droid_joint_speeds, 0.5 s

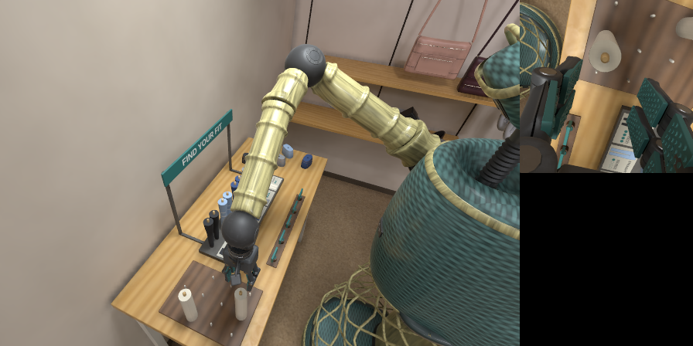R joints 121 -1 62 105 -63 -59 5, 557 237 224, 0 -1 -100, 100 -8 0, 56. Torso joints 720. Camera 413 579 963, 21 -71 -67, -95 -32 4

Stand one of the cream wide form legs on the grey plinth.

[-0.03, -0.10, -0.01, -0.06, 0.00, 0.03, 0.03, 0.50, 0.000]
